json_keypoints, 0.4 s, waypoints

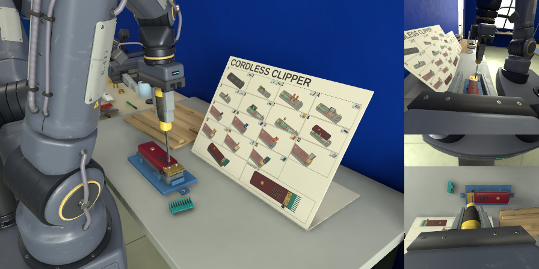R 323 -61 193, 0 0 -100, -8 100 0, 29. L 355 102 214, 0 -97 -26, -100 0 0, 42. Base. Camera 17 -665 469, 50 74 -44, 82 -57 -3
{"right": {"points": [323.1, -60.1, 312.7, 325.2, -84.8, 192.8, 321.0, -36.2, 192.6]}, "left": {"points": [354.4, 218.3, 245.6, 324.2, 102.3, 214.4, 385.7, 102.6, 214.5]}, "base": [0.0, 0.0, 0.000]}

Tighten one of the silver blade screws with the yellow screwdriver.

{"right": {"points": [323.4, -59.4, 310.2, 313.1, -71.3, 190.2, 333.6, -47.0, 190.2]}, "left": {"points": [354.4, 218.6, 245.7, 324.2, 102.6, 214.4, 385.8, 102.9, 214.5]}}
